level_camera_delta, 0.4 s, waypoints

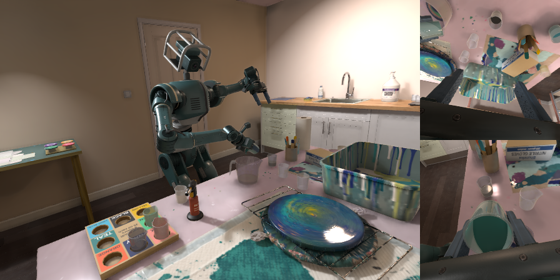R 202 370 1113, 60 59 55, 67 1 -74, 55. L 316 150 1320, 32 86 -39, 77 0 63, 87. Base. Camera 539, -2 26 96, 100 7 0

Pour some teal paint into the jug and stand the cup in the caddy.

R500501499507501491493 L500500500
